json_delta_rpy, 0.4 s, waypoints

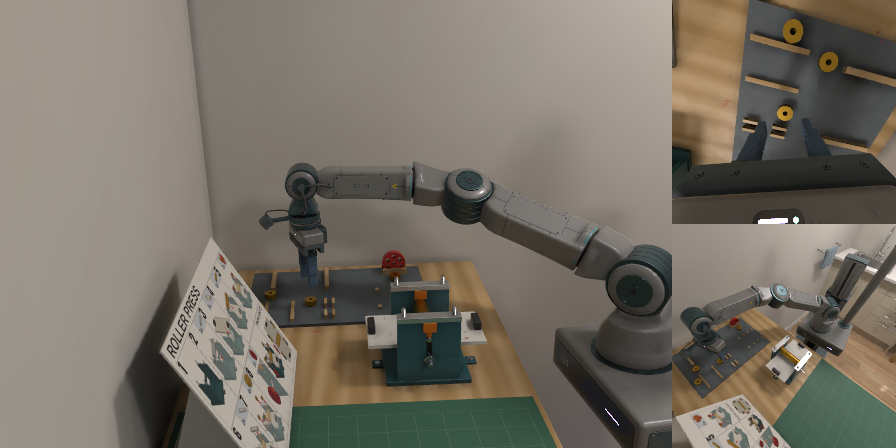R 680 -308 83, -1 1 -100, 21 -98 -1, 46. Base. Camera 790 1138 753, -11 -93 -35, -99 14 -4

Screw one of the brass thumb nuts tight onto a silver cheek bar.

{"arm": {"position": {"x": -0.4, "y": -1.9, "z": -58.4}, "rotation": {"roll": 0.0, "pitch": -0.6, "yaw": -1.4}}, "base": {"forward": 0.3, "left": 0.0, "turn_left": 0.0}}
